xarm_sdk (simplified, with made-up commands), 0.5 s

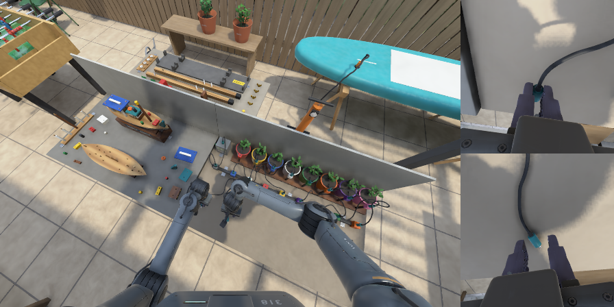R 265 0 67, -19 5 -98, -28 -96 0, 30. L 318 154 65, -20 9 -98, -40 -92 0, 13. Base. Head 0 66. Camera 220 0 955, 41 0 -91, 0 -100 0
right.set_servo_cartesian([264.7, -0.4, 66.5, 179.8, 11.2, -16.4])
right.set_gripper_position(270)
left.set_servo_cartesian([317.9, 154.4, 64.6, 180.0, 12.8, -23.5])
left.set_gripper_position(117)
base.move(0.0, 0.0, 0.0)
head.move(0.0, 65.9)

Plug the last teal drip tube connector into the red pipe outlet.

right.set_servo_cartesian([266.3, 3.3, 63.2, 179.8, 11.1, -16.9])
left.set_servo_cartesian([320.0, 157.7, 64.2, 180.0, 11.1, -23.5])
left.set_gripper_position(3)
base.move(-0.2, 0.0, 0.0)
